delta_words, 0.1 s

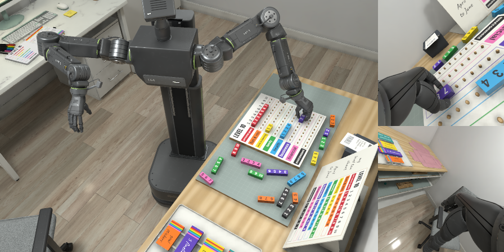R -504 1016 958, 0 100 0, -21 0 -98, 81, tips 13 -10 103, 18 89 104, 3 90 105, -11 90 102, -24 88 86. L 445 1237 1115, 0 100 0, -83 0 55, 11, tips 13 -22 104, 13 -54 105, 6 -36 60, -8 -31 54, -18 -33 48. Base. Camera 2099, -6 75 66, 100 8 0

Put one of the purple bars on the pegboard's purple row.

R right 0t500500500 L up 1 open 4t500502500i500496500m500500500r500500500l500500500 B500500500
